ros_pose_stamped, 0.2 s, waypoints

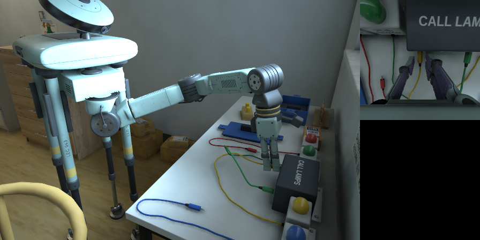R 808 245 55, 20 8 -98, 37 -93 0, 26. Base. Camera 1113 -359 466, -70 59 -40, 64 77 -1
pose: {position: {x: 0.8080, y: 0.2449, z: 0.0551}, orientation: {x: -0.977, y: -0.186, z: -0.104, w: 0.019}}
gripper: {position: 0.0260}
base: {forward: 0.0000, left: 0.0000, turn_left: 0.000}

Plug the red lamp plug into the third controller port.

pose: {position: {x: 0.7862, y: 0.2501, z: 0.0851}, orientation: {x: -0.977, y: -0.184, z: -0.103, w: 0.019}}
base: {forward: 0.0000, left: 0.0005, turn_left: 0.000}
